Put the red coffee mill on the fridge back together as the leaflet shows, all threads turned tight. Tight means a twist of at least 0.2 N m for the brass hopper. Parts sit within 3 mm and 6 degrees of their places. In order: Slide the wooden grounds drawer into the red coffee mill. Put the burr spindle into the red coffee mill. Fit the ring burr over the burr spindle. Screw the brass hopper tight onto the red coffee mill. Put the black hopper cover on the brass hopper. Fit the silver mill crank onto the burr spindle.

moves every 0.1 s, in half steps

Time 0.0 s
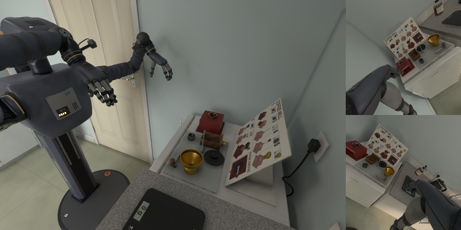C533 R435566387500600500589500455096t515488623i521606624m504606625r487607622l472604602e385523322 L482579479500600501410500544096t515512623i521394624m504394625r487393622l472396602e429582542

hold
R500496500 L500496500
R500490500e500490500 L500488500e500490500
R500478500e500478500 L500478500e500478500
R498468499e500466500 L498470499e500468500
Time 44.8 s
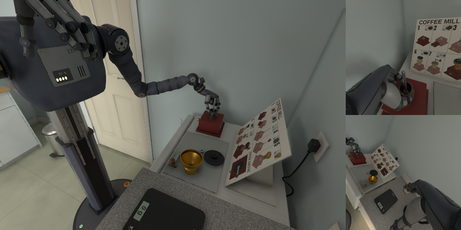C533 R452513327500600500600500497096t515488623i521606624m504606625r487607622l472604602e380494269 L562622458512587452403500476023t516480624i516430625m506455563r490457556l478458551e454596472

L500512500
L500514500
L500512500500498500500
L499512497i501516496
L501508498500498500500
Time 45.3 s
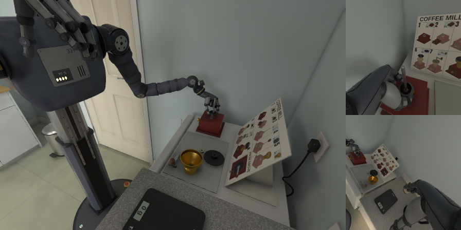C533 R452513327500600500600500497096t515488623i521606624m504606625r487607622l472604602e380494269 L562625458512587452403500475023t517481624i515430625m506455563r490457556l478458551e453597471

L500502500500504500500
L500502500500512500500
L500502500500518500500
L502502501500516500500t499482496i503517496
L500502500500504500500
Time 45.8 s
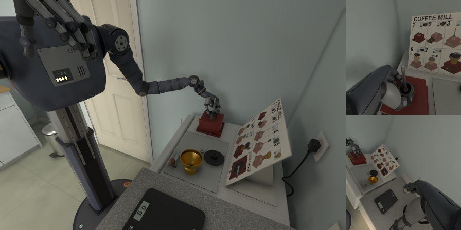C533 R452513327500600500600500497096t515488623i521606624m504606625r487607622l472604602e380494269 L562626458507587451401500486023t517480624i514430625m506455563r490457556l478458551e455595474

L500500500500494500500
L498498499500492500500
L498498499500494500500
hold
hold
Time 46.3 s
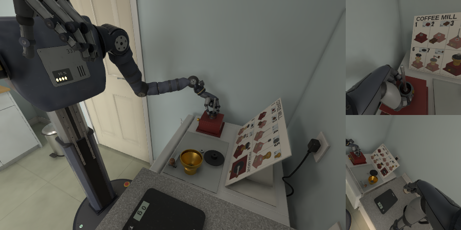C533 R452513327500600500600500497096t515488623i521606624m504606625r487607622l472604602e380494269 L562626458510587451402500481023t515480624i515430625m506455563r490457556l478458551e454595473

Lt501487498i502513497
L500498500500498500500t500495499i500505499
Lt500501500i500499500
L498498499t500502500i500498500
Lt500503500i500497500
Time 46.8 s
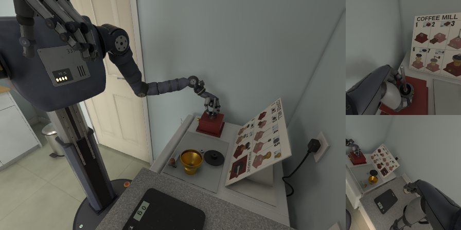C533 R452513327500600500600500497096t515488623i521606624m504606625r487607622l472604602e380494269 L562626458510587451402500480027t515483624i515427625m506455563r490457556l478458551e454596473

L498496503t500504500i500496500
L498478515t500508500i500490500m500501505r500502503l500502504
L496456526t500506500m500502507r500503504l500501503
L494438536500502500500t500503500m500501507r500502506l501502505
L492428542m500500506
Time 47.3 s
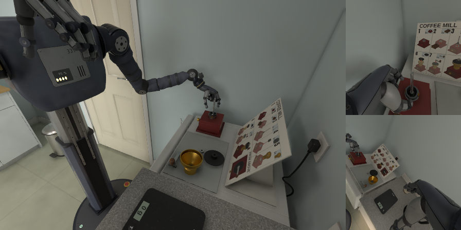C533 R452513327500600500600500497096t515488623i521606624m504606625r487607622l472604602e380494269 L561617463510587451402500481038t515490624i515417625m506457570r490460560l478460554e454593477

L493436538l500500502
L497452527r500500502l500500502
L499476513m500500501r500500502l501501502
L500494504r500500502l501501503
Lm500500501r500500502
hold
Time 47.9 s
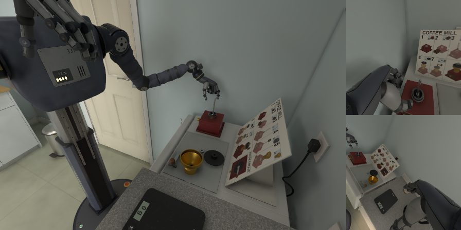C533 R452513327500600500600500497096t515488623i521606624m504606625r487607622l472604602e380494269 L560607469510587451402500481038t515490624i515417625m506457574r490460565l479461559e455590482

Li500499500
Lt500506501i500492499m500499505r500500501
Lt500521499i502476495m499490522r499501512l500501504
Lt499534491i504465488m497456539r497477541l499493529
Lt500536483i505467486m498423529r495435545l494460545
Lt499526483m499426508r498412521l488422524
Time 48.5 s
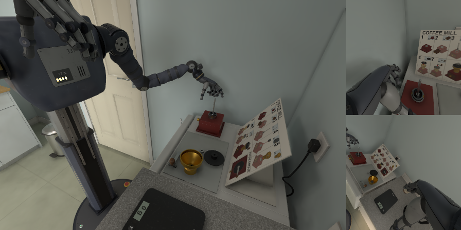C533 R452513327500600500600500497096t515488623i521606624m504606625r487607622l472604602e380494269 L560607469510587451402500481096t514523617i519382615m504415615r487437608l478453592e455590482

Lt501513490i502488492l492426497
Lm500484494l496457482
Lt501502498i501497497m500496498r501491495l501487489
L498494499t500496503i501505504m500503503r500503503l503504504
L498470499t500488509i500512510m500512510r500511509l502505505e509498501
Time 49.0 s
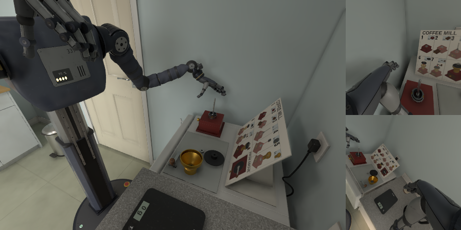C533 R452513327500600500600500497096t515488623i521606624m504606625r487607622l472604602e380494269 L560606469510587451402500481096t515535608i521372608m504371609r487371606l470381590e455590482

L498444496m500512510r500512509l501505505
L489434472504500500500t500490507i500506504m500508506r500506505l500503503
L477440443511502502500i500503502r500504503
L467462418512504503500t500501500i500504502m500501500
L461486402514504504500t500507496i500503502m500502502
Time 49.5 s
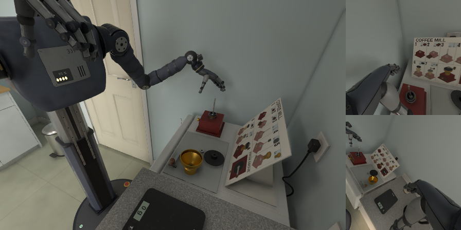C533 R452513327500600500600500497096t515488623i521606624m504606625r487607622l472604602e380494269 L555592458508590456402500482096t515522618i521383617m504383619r487383616l471387596e457588484

L458498395515504502500t500501499
L459498396515504502500t500495502m500501500
L459498396515504502500t500487505i500505502m500503500
L459500396515504502500t499500500i501500500m500501500
L459500396517504504500t500501500i500499500m500499500
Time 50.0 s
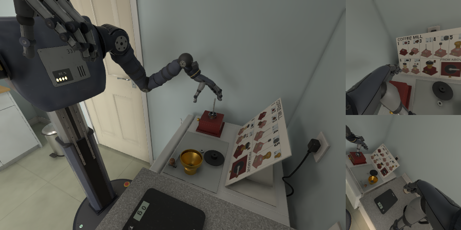C533 R452513327500600500600500497096t515488623i521606624m504606625r487607622l472604602e380494269 L544592429505595470401501485096t515518619i521388620m504386620r487384616l471387596e461591478

L459498396517504504500t500494502i500503501m500502500
L459500396515504502500t500501500i500499500m500499500
L460506399515504502500m500499500
L461516404515504502500
L464530411512504503500
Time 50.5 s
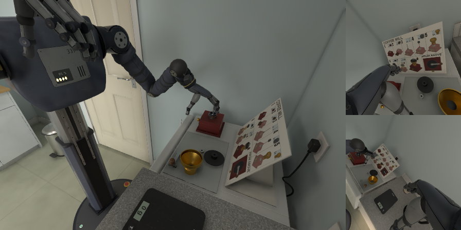C533 R452513327500600500600500497096t515488623i521606624m504606625r487607622l472604602e380494269 L535593405503599484401501487096t515520619i521385619m504385620r487384616l471387596e475592464

L468544420511504502500
L471554430511502502500
L473560438509502501500
L476564445507502500500
L477566447506502502500e486512470
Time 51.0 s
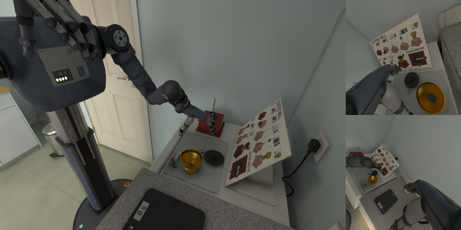C533 R452513327500600500600500497096t515488623i521606624m504606625r487607622l472604602e380494269 L526609383501600495401501489096t515521618i521385619m504384620r487384616l471387596e473597450

L478564448508502503500
L481556455507502500500
L486544463504502500500
L491524480
hold
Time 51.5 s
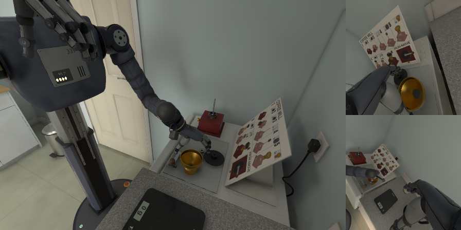C533 R452513327500600500600500497096t515488623i521606624m504606625r487607622l472604602e380494269 L522622372500600500400500491096t515521618i521385619m504384620r487384616l471387596e471599442

hold
L501500503
hold
hold
L500524500
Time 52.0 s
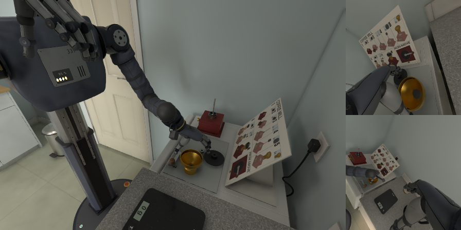C533 R452513327500600500600500497096t515488623i521606624m504606625r487607622l472604602e380494269 L522622373500600500400500491096t515521618i521385619m504384620r487384616l471387596e471599443

L498546499
L498546499
L500536500
L500520500
hold
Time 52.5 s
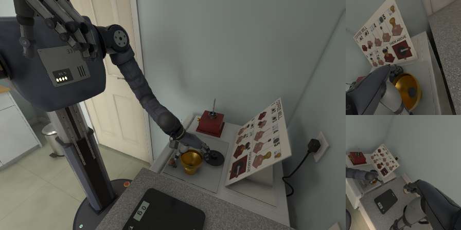C533 R452513327500600500600500497096t515488623i521606624m504606625r487607622l472604602e380494269 L522632373500600500400500491096t515521618i521385619m504384620r487384616l471387596e468600444

L500500500
hold
Lt501494503i500506503m500504503r500503502l500504503
Lt501493504m500505503r500504503l500505504
Li500506503m500505503r500504503
Lt500495503i500504503m500506503r500505503l501505504
